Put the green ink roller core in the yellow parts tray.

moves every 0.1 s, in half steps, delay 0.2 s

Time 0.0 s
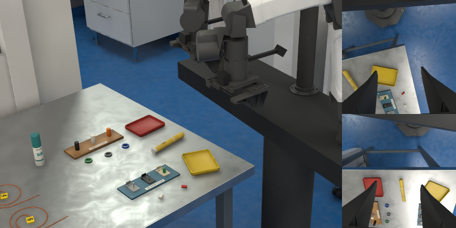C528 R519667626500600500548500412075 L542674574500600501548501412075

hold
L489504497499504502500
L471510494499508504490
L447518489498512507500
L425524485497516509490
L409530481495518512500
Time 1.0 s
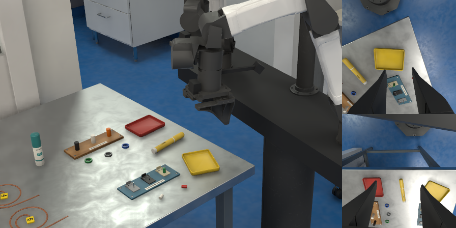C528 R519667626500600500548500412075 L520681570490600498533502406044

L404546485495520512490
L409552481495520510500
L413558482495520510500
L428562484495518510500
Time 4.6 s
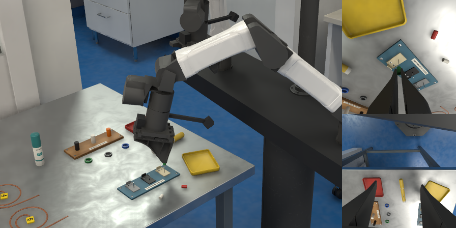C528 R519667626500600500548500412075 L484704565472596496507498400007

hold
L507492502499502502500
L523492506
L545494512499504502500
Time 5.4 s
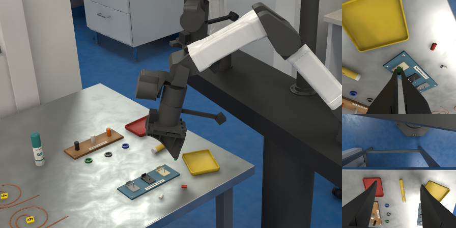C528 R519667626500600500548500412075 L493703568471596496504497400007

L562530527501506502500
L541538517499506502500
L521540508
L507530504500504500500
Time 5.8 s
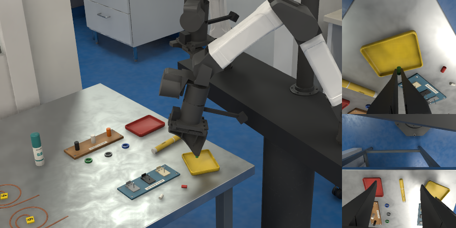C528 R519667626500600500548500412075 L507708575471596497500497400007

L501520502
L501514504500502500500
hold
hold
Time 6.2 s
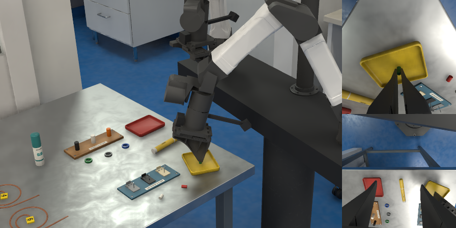C528 R519667626500600500548500412075 L508712576470595498498497400007

L507510502499500498515
hold
hold
hold
L502500501501500498512
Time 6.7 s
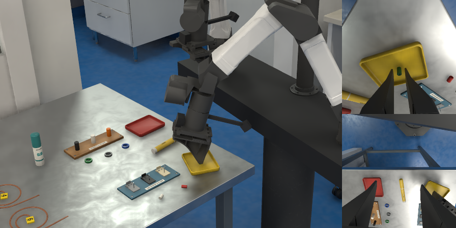C528 R519667626500600500548500412075 L508713576469595497498497400022

L502482501
L503458503499502498506
L505428503
L509408502
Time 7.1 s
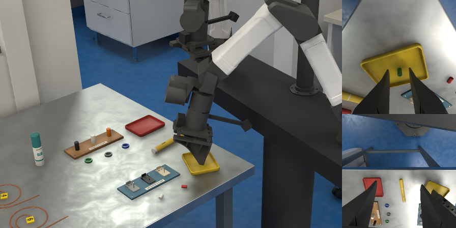C528 R519667626500600500548500412075 L508712575471596498498497400034

L514410504
L518428503
L515460502
hold
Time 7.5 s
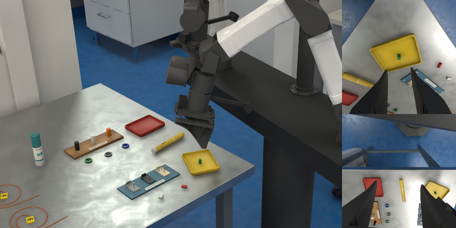C528 R519667626500600500548500412075 L511697576471596498498497400040

L501494502
hold
hold
hold
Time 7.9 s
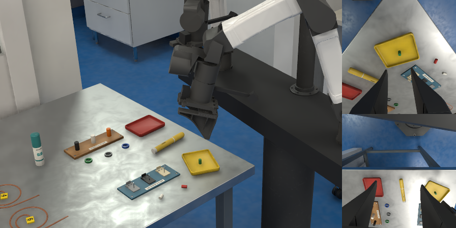C528 R519667626500600500548500412075 L512693576471596498498497400040

hold
hold
hold
hold
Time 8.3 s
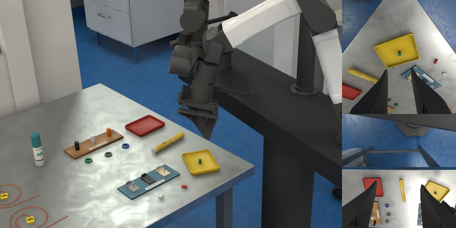C528 R519667626500600500548500412075 L513693576471596498498497400040

hold
hold
hold
hold
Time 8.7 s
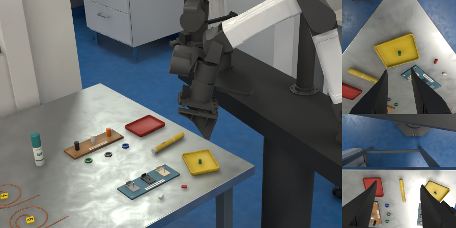C528 R519667626500600500548500412075 L513693576471596498498497400040

done
